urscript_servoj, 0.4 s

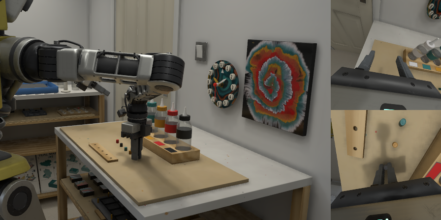R joints 89 76 -114 125 -105 70 146, 319 -306 27, 0 0 -100, 100 -7 0, 10. L joints 94 34 -106 100 42 -36 64, 589 40 172, 70 -43 -57, -52 -85 1, 61. Torso joints 436. Base. Camera -697 -956 448, 86 46 -21, 48 -88 3
servoj([1.5551, 1.3297, -1.9960, 2.1886, -1.8392, 1.2151, 2.5470]) # right
rq_move(232) # right
servoj([1.6406, 0.5984, -1.8511, 1.7367, 0.7309, -0.6281, 1.1109]) # left
rq_move(114) # left
set_torso([0.436])
set_base([0.000, 0.000, 0.0000])

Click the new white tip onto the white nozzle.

servoj([1.5963, 1.3248, -1.9520, 2.1971, -1.7793, 1.2778, 2.5411]) # right
rq_move(255) # right
servoj([1.6403, 0.5982, -1.8515, 1.7351, 0.7318, -0.6268, 1.1101]) # left
set_base([0.000, 0.000, 0.0003])
